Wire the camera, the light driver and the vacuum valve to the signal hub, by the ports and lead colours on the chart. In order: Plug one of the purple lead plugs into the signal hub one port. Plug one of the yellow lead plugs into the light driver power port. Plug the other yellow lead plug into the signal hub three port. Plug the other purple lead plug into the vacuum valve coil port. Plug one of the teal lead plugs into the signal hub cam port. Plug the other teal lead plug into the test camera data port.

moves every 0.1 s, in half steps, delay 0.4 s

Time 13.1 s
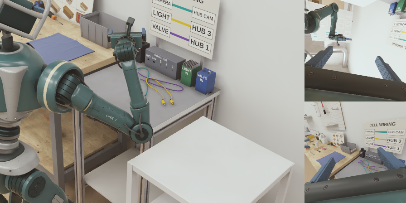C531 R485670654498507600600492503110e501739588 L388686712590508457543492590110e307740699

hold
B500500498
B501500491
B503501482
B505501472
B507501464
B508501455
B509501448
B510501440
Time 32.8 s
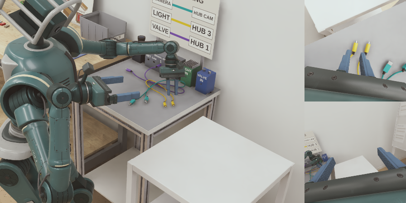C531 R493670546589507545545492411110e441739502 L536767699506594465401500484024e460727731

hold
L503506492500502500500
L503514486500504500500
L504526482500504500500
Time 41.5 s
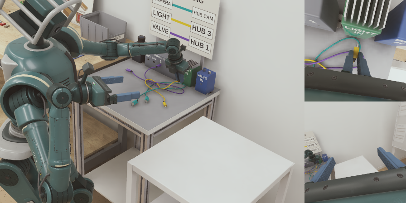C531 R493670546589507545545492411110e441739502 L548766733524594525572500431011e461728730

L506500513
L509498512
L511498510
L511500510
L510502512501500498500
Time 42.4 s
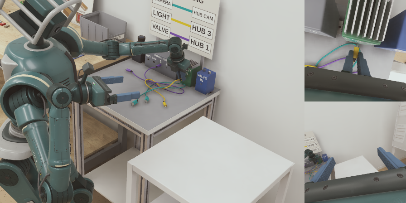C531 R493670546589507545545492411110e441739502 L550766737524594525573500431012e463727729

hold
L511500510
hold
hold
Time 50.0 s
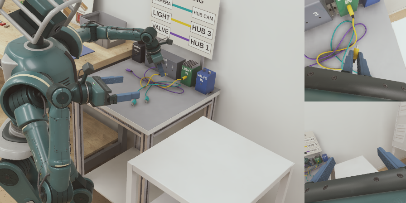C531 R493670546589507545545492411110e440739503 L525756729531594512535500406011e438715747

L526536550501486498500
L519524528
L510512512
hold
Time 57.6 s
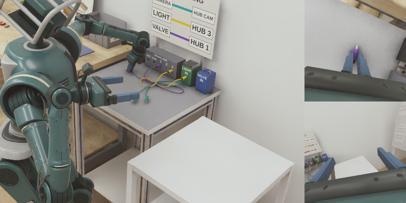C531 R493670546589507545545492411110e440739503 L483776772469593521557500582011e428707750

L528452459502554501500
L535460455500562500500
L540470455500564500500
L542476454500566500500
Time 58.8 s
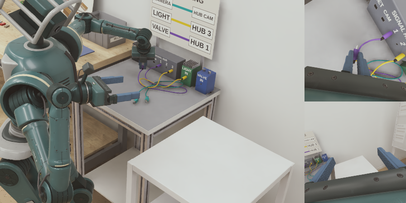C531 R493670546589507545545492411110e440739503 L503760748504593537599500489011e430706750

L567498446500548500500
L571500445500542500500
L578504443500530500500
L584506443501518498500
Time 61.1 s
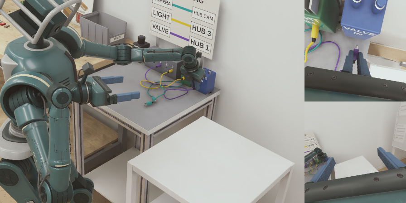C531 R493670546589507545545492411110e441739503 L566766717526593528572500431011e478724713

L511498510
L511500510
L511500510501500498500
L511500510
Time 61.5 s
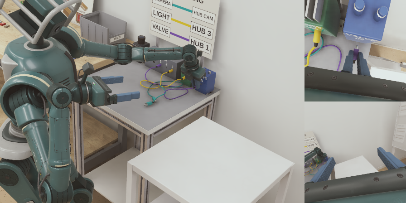C531 R493670546589507545545492411110e441739503 L567766720526593527572500431011e479723713

L513500511
L516500514
L517500517503500497500
hold
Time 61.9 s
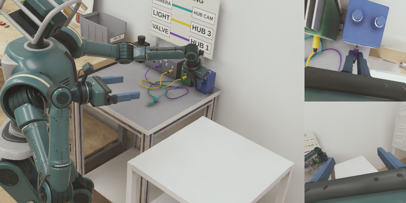C531 R493670546589507545545492411110e441739503 L569766723526593528572500431011e480722711

hold
hold
L507500505
L504500501501500496500
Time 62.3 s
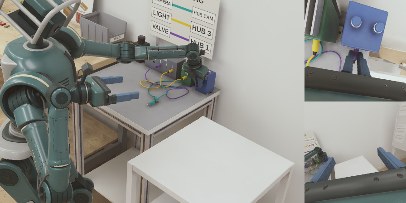C531 R493670546589507545545492411110e440739503 L570766724525593527573501431011e482720709

L501500498
L499500497
L499500496
hold
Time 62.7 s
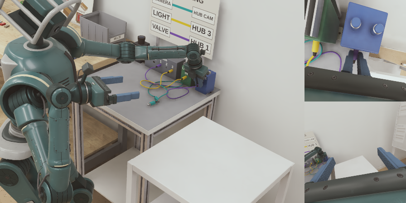C531 R493670546589507545545492411110e441739503 L570766724525593528573501431011e482720710

hold
L503498499497502501500
L504500501497502501513
hold
L504500501
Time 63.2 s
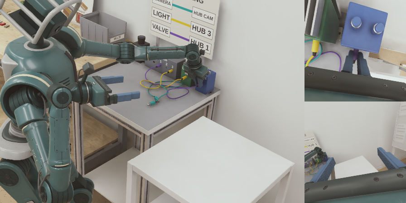C531 R493670546589507545545492411110e441739503 L570766724526592528573500431011e481721710

hold
L498498499
L495488496
L488474491
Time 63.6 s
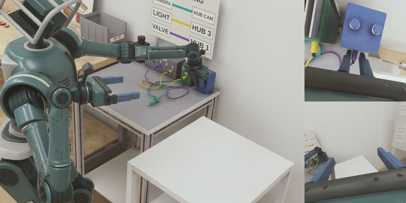C531 R493670546589507545545492411110e440739503 L571766724526593527572500431024e482720710

L471454479500508500500
L454444468500522500500
L443446464500550500500e447508570
L437458462500574500500
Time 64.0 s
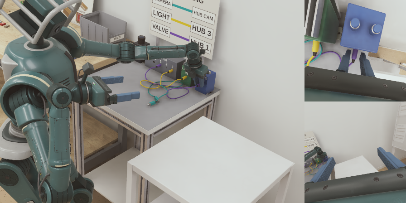C531 R493670546589507545545492411110e441739503 L570764723526593527572500431024e481720710

L436472464499588502500
L438482465499594502500
L441488468501600503500
L443494469502600501500
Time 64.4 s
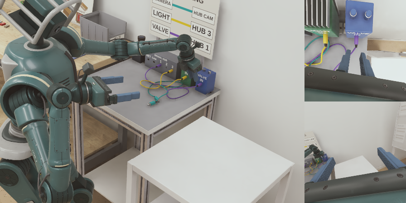C531 R493670546589507545545492411110e441739503 L559753716534593518546500411024e470722724

L445500469500600500500
L445504469499602502500
L446506472501600503500
L446508472502600501500
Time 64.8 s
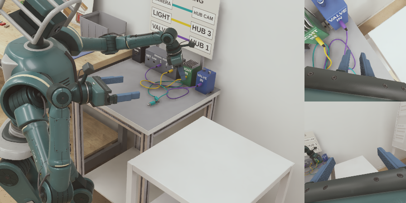C531 R493670546589507545545492411110e441739503 L546750709536593493479501402024e458722735

L448512473502600501500
L449518475502600501500
L451520476502600501500
L451524476503600499500
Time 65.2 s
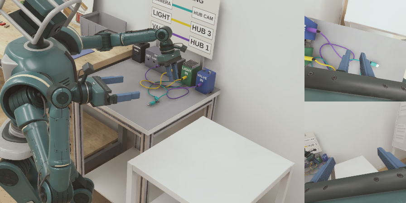C531 R493670546589507545545492411110e441739503 L535751703521594472419500441024e454721738

L451528476503602499500
L455532477503598499500e517504487
L464536481503586499500e516496491
L471536485503570499500e513492494
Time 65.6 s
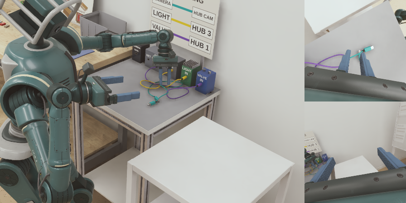C531 R493670546589507545545492411110e441739503 L524755698497594466401500510024e456722737

L482526491500546500500
L491520497500526500500
L496518501
L496518499
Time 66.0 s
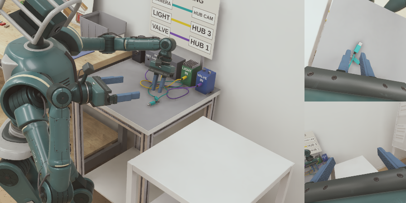C531 R493670546589507545545492411110e441739502 L516762694478594475425500567024e459722735

L498512499
hold
hold
hold
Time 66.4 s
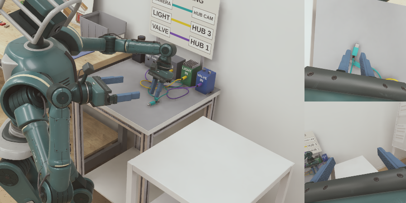C531 R493670546589507545545492411110e441739503 L514766693475594478434500575024e459723734

L499512502503504497500
L499526504506510494500
L499538504506510494500
L499540502504506495500
L500538500501504496500
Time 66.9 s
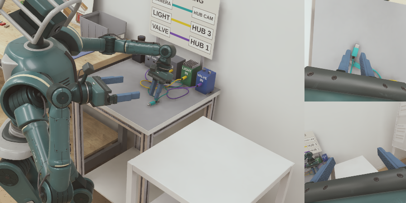C531 R493670546589507545545492411110e441739503 L514768693476595479434500575024e459723734

L502530501
hold
L500508500
L500508500500500500476
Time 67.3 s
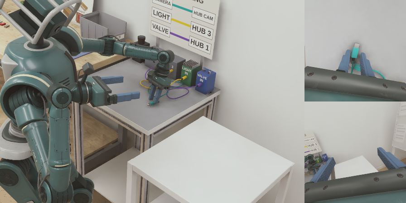C531 R493670546589507545545492411110e441739503 L514776694478596483439500579024e458725734

hold
hold
hold
hold
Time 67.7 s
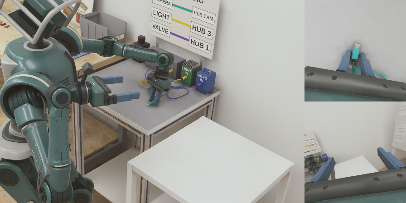C531 R493670546589507545545492411110e440739503 L514777694478596483439500579022e457725734

hold
hold
hold
L501496496
L503482499
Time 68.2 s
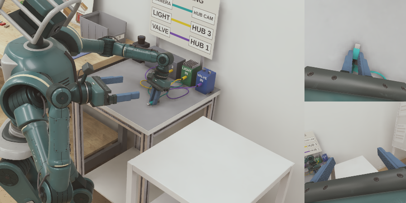C531 R493670546589507545545492411110e440739503 L514777695478596484439499579014e457725734

L500462506
L496454511
L496464511500498500500
L497478509499492502500
L497476514499478502500
L494468521500464500500
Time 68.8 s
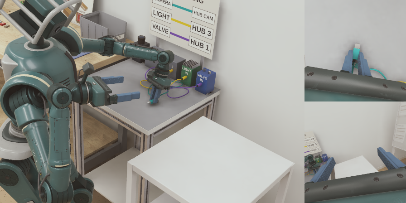C531 R493670546589507545545492411110e441739503 L514772695479596483439500579014e457723735

L490462533500444500500
L489460543497428501500
L489464549497416501500
L489470549497412501500
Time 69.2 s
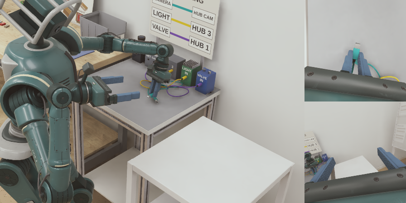C531 R493670546589507545545492411110e441739503 L513766698480596481430500572014e454721738

L489476549497410501500
L488478551496410501500
L488484551496410501500
L490486552498410499500
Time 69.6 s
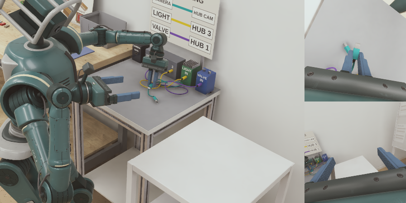C531 R493670546589507545545492411110e441739503 L511758707493596473404500526014e442713746

L490490552498410499500
L489492553498410499500e447432504
L490494556496410499500e456444499
L490496556496410499500
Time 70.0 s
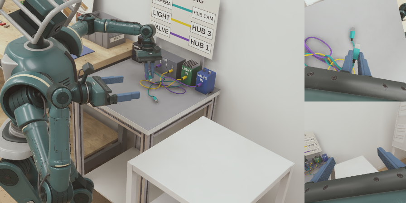C531 R493670546589507545545492411110e441739503 L509754717512595472408500461014e428699751

L490500556498410499500
L491502559498410499500
L493504561498410499500
L493508561499412497500
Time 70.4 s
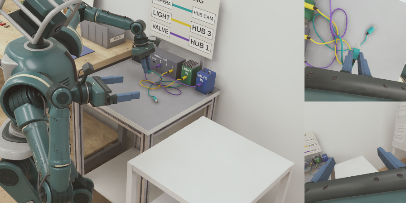C531 R493670546589507545545492411110e441739502 L507753729527595484450500413014e418687751

L496512564501414498500
L496516569500418500500
L502522575500426500500
L506528583501438498500
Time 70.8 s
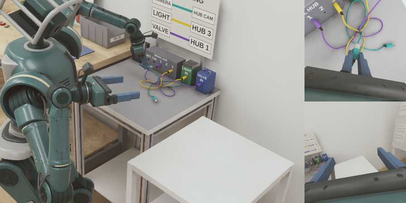C531 R493670546589507545545492411110e441739502 L505753741532595504513500401014e415682750

L513538581501462498500
L520542573
L519536552
L515524529
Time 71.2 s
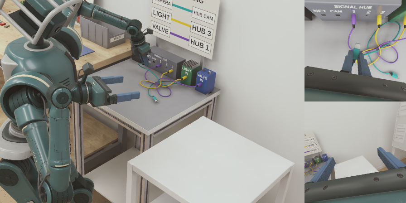C531 R493670546589507545545492411110e441739502 L505757756525594521564500423014e419686751

L509512512
hold
L500500500500500500500
hold
